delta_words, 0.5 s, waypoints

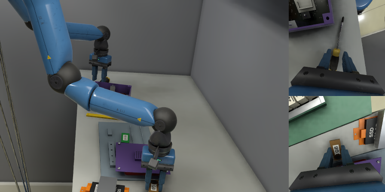R 107 711 968, 0 100 1, -100 0 4, 29. L -144 686 1732, 0 100 0, -92 0 38, 38. Base. Camera 735, 4 40 92, 99 -11 0

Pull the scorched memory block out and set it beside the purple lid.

R down 15 tipaway 0 close 29 L near 1 B500500500
